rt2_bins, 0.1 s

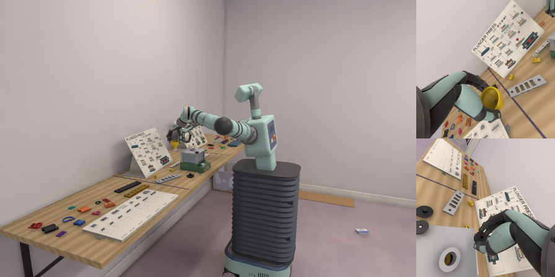R 553 54 211, -1 0 -100, 65 76 0, 19, tips 13 22 105, 21 54 105, 6 53 105. L 465 382 289, 0 0 -100, -100 0 0, 48, tips 12 -9 104, 20 -69 106, 6 -70 106. Base. Camera -350 1846 687, 37 -90 -22, -92 -38 1

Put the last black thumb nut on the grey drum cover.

0 128 128 128 128 128 128 241 128 128 128 128 128 128 128 128 128 128 128 128 128 128 128 151 128 128 128 128 128 128 128 128 128 125 116 128
